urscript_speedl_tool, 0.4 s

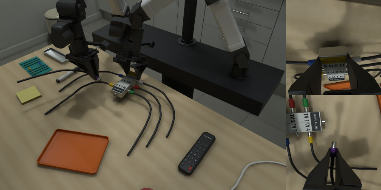R -180 542 731, 15 98 -15, -64 -2 -77, 12. L -49 611 826, -20 92 -34, 86 0 -51, 50. Camera 656, -1 66 76, 100 2 0

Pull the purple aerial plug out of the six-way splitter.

speedl(in_tool([0.000, 0.000, 0.000, 0.00, 0.00, 0.00]), a=5) # right
rq_move(233) # right
speedl(in_tool([-0.001, -0.005, 0.003, 0.02, -0.01, -0.01]), a=5) # left
rq_move(121) # left
